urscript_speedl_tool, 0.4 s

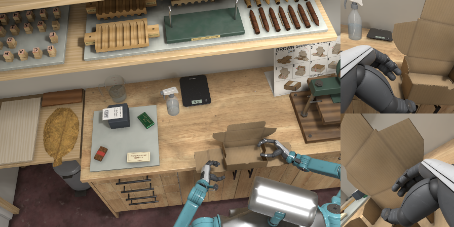R 342 1596 761, -99 10 -11, -12 -14 98, 37, tips 16 21 124, 21 73 125, 4 73 125. L 119 1571 642, 75 59 30, 33 6 -94, 54, tips 15 -11 124, 21 -81 125, 4 -80 125. Base. Camera 1676, -7 84 53, 100 8 0

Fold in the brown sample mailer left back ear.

speedl(in_tool([0.000, 0.000, 0.000, 0.00, 0.00, 0.00]), a=5) # right
rq_move(147) # right
set_thumb([-0.004, -0.002, 0.001]) # right
set_index([0.000, 0.000, 0.000]) # right
set_middle([0.000, 0.000, 0.000]) # right
speedl(in_tool([-0.136, -0.019, -0.082, 0.34, 0.49, -0.24]), a=5) # left
rq_move(108) # left
set_thumb([0.000, 0.000, 0.000]) # left
set_index([0.000, 0.000, 0.000]) # left
set_middle([0.000, 0.000, 0.000]) # left
set_base([0.000, 0.000, 0.000])
